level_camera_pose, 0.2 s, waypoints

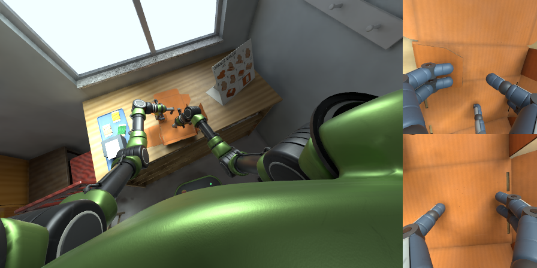R -133 846 456, -8 95 29, 94 -2 34, 83, tips 0 -50 145, 12 49 147, -12 51 145. L -243 835 524, 23 95 21, 91 -29 30, 48, tips 0 33 130, 12 -32 131, -12 -32 130. Base. Camera 1646, 0 91 41, 100 0 0
R467712364492595529594498534083t500500500i500500500m500500500 L439709381523595521591471530048t500500500i500500500m500500500 B500500500

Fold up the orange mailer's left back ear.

R467714364492596528594498534083t500499500m500497502 L429704378511598517593484532047m500501501
